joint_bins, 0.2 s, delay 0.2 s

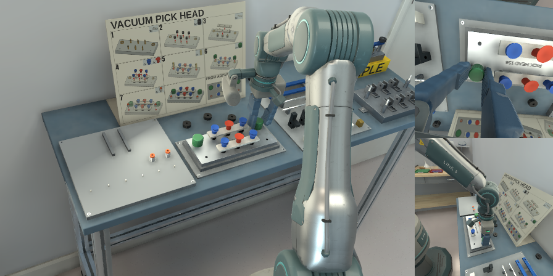R joints 27 33 94 0 52 -13, 547 -261 39, 0 0 -100, 24 97 0, 28. Torso joints 104. Camera -151 403 824, 60 -44 -67, -51 -86 11

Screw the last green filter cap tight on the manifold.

128 131 123 126 130 202 52 128
